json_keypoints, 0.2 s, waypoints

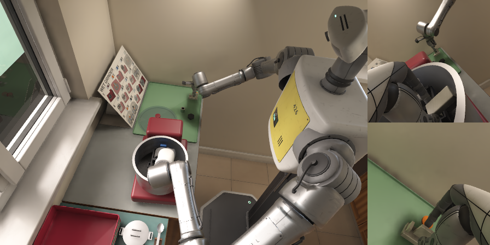R 417 -613 52, 0 0 -100, 1 -100 0, 9, tips 16 33 134, 17 68 136, 7 47 80, -11 43 71. L 482 12 187, -4 -22 -97, -5 97 -22, 8, tips 16 -33 134, 17 -67 135, 7 -48 68, -11 -47 60. Base. Camera 433 550 1101, 2 -65 -76, -99 -12 8
{"right": {"points": [417.4, -612.7, 172.4, 417.2, -598.9, 52.4, 417.4, -627.5, 52.5], "thumb": [15.7, 33.0, 133.9], "index": [16.6, 68.4, 135.5], "middle": [7.1, 47.1, 80.3], "ring": [-10.6, 43.5, 70.8]}, "left": {"points": [486.8, 38.6, 304.3, 481.7, 26.0, 184.3, 483.2, -1.6, 190.5], "thumb": [15.7, -33.1, 133.6], "index": [16.5, -66.8, 135.4], "middle": [7.4, -48.5, 68.1], "ring": [-10.7, -47.0, 60.1]}, "base": [0.0, 0.0, 0.000]}

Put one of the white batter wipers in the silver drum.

{"right": {"points": [416.9, -612.1, 168.0, 416.7, -598.4, 48.0, 416.9, -627.0, 48.1], "thumb": [15.7, 32.2, 134.3], "index": [16.6, 68.2, 135.7], "middle": [7.1, 47.1, 80.4], "ring": [-10.5, 43.5, 70.9]}, "left": {"points": [484.7, 38.5, 303.0, 481.9, 24.2, 183.5, 482.9, 4.6, 187.5], "thumb": [18.7, -62.0, 122.6], "index": [22.7, -36.0, 121.7], "middle": [7.3, -48.0, 68.6], "ring": [-10.6, -46.4, 60.3]}, "base": [0.1, 0.1, 0.000]}
